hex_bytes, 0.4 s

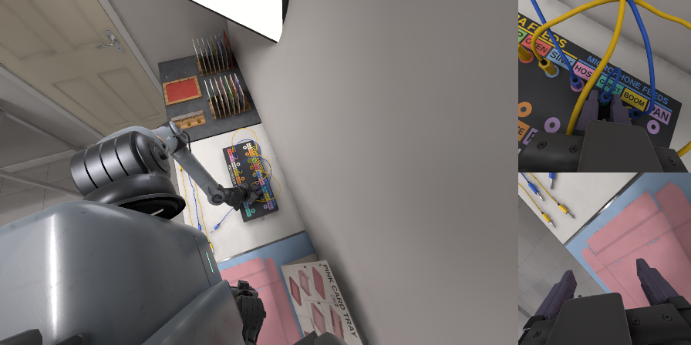R -85 765 -159, -27 96 5, 95 28 -17, 94. L -4 919 267, 52 77 37, 61 -3 -79, 21. Head 64 68. Camera 993, 0 93 37, 100 0 0

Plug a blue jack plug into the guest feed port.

8007FF80080080080000081B8037C78407CD830C80800800
